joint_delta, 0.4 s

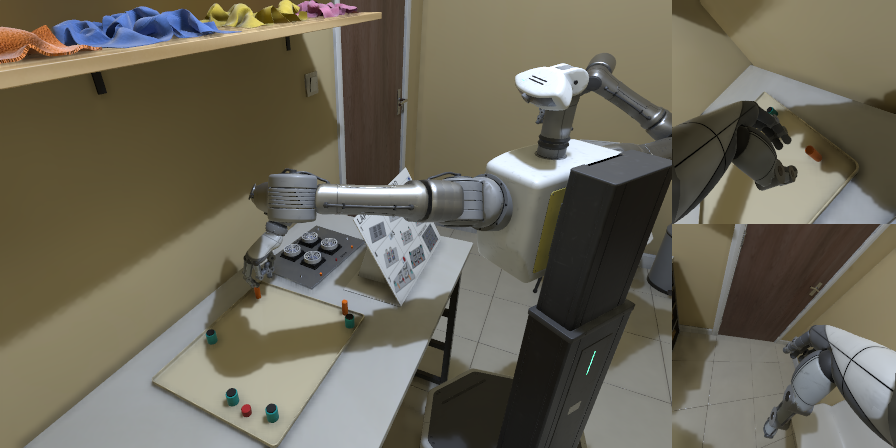R joints -14 85 51 128 90 -91 31, 427 -522 362, 0 0 -100, 100 0 0, 104, tips 9 -10 133, 25 112 135, 7 113 135, -11 113 131. L joints 64 96 -84 95 -111 87 -54, 449 633 91, 0 0 -100, 32 -95 0, 34, tips 14 -25 134, 26 -76 135, 7 -76 135, -11 -43 72. Torso joints 666. Base. Camera -539 856 819, 78 -38 -49, -46 -89 -5

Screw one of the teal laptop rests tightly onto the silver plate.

L451530495368564480494501t500500500i500500500m500499500r500500500 B500500500
